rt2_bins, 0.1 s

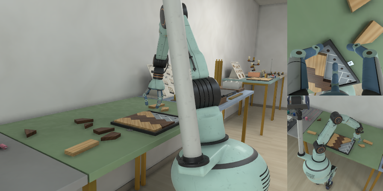R 361 -295 854, 7 7 -99, -89 -45 -10, 70, tips 0 -43 147, 37 21 147, -37 22 147. Base. Camera -373 793 1130, 59 -79 -17, -80 -60 2

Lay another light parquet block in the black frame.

0 138 107 128 125 131 109 130 128 128 128 128 128 128 128 128 128 128 128 128
